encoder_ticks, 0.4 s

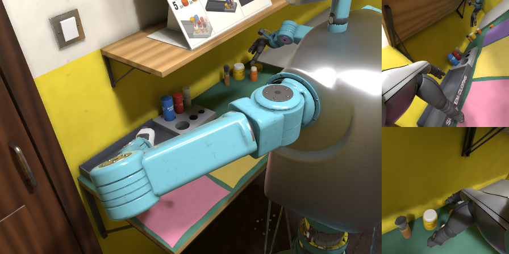R joints 19 55 -14 98 26 -54 90, 567 -451 116, 49 32 -81, 58 -82 2, 96, tips 15 -9 124, 21 102 125, 4 104 126. L joints 98 75 -125 117 15 -3 61, 459 244 117, 27 -26 -93, -68 63 -37, 96, tips 15 12 123, 21 -106 124, 4 -106 125. Torso joints 336. Base. Camera -217 738 813, 57 -57 -60, -75 -66 -9
2266,2672,1892,3164,2342,1430,3070,96,15,-9,124,21,102,125,4,104,126,3163,2896,625,3378,2221,2011,2738,96,15,12,123,21,-106,124,4,-106,125,336,0,0,2048

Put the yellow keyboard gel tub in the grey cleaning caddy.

2306,2638,1866,3099,2332,1456,3042,86,15,-3,124,21,96,126,4,101,126,3163,2896,625,3378,2221,2011,2738,96,15,12,123,21,-106,124,4,-106,125,336,0,0,2048
